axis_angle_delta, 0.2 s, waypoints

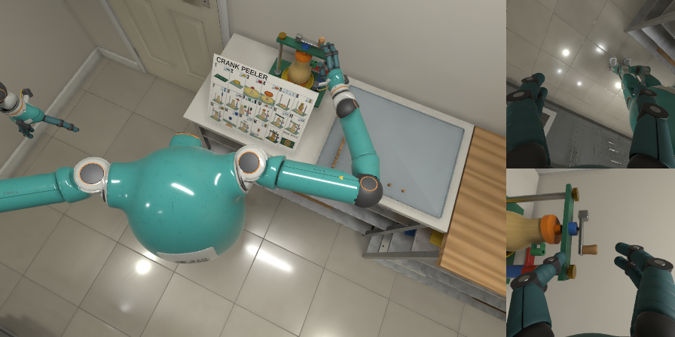R 433 -524 296, 98 17 -7, 7 1 100, 72, tips 0 -45 146, 12 44 147, -12 44 147. L 232 430 277, 0 0 -100, 0 -100 0, 126, tips 0 75 145, 12 -74 147, -12 -74 147. Base. Camera -230 -209 1131, 30 -3 -95, -9 -100 0

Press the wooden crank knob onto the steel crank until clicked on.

right position: -2.3 1.3 1.1; rotation: -0.17 -0.13 0.98 0.1; gripper: 9.0; thumb: 0.0 -0.9 0.0; index: 0.0 1.0 0.0; middle: 0.0 1.0 0.0
left position: 0.0 0.0 0.0
base: 0.0 0.0 0.0
